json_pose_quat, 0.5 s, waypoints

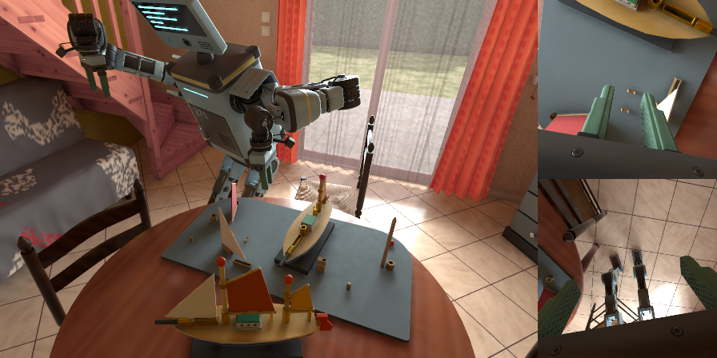R 476 -114 461, 0 0 -100, 0 -100 0, 110. L 245 499 250, -7 11 -99, 89 45 -1, 30. Base. Camera 858 1113 779, -61 -60 -51, -71 71 1
{"right": {"position": [0.476, -0.114, 0.461], "rotation": [0.000, 1.000, 0.001, 0.001], "gripper": 0.110}, "left": {"position": [0.245, 0.499, 0.250], "rotation": [0.058, -0.522, -0.850, -0.031], "gripper": 0.030}, "base": [0.000, 0.000, 0.000]}

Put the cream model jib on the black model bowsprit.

{"right": {"position": [0.476, -0.114, 0.462]}, "left": {"position": [0.379, 0.434, 0.205], "rotation": [0.002, -0.714, -0.700, 0.002]}}
